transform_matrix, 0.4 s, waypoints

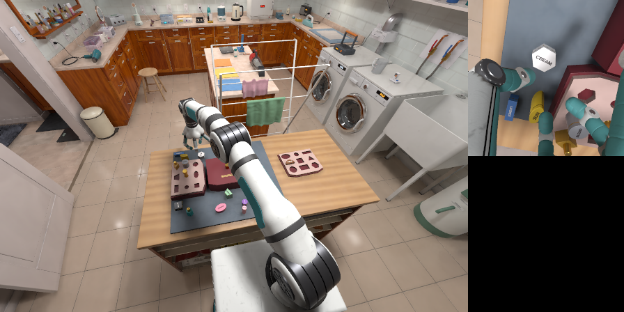R 747 245 121, 0 0 -100, -80 60 1, 48, tips 0 -32 146, 113 -37 129, 19 26 146, -19 26 147, -113 -37 129. Base. Camera 20 174 839, 64 -13 -76, -19 -98 0
matrix: -0.601 -0.799 -0.004 0.747 -0.799 0.601 0.004 0.245 -0.001 0.006 -1.000 0.121; gripper: 0.048; thumb: 0.000 -0.032 0.146; index: 0.113 -0.037 0.129; middle: 0.019 0.026 0.146; ring: -0.019 0.026 0.147; little: -0.113 -0.037 0.129
base: 0.000 0.000 0.000

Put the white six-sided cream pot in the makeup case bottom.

matrix: -0.388 -0.922 -0.001 0.754 -0.922 0.388 0.001 0.232 0.000 0.001 -1.000 0.095; thumb: 0.000 -0.031 0.146; index: 0.112 -0.037 0.130; ring: -0.018 0.025 0.147
